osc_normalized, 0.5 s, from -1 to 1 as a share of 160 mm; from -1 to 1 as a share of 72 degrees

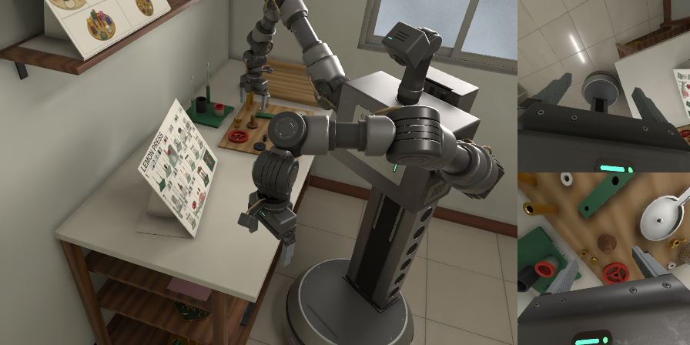R 80 -689 118, -1 0 -100, -33 94 0, 97. L 606 102 289, 0 0 -100, 0 -100 0, 110. Base. Camera 1032 587 1001, -49 -62 -62, -81 59 5

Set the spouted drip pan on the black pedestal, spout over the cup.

[-0.305, 0.556, -0.161, 0.002, 0.000, 0.106, -0.96, 0.000, 0.000, 0.000, 0.000, 0.000, 0.000, -1.00, 0.000, 0.000, 0.000]
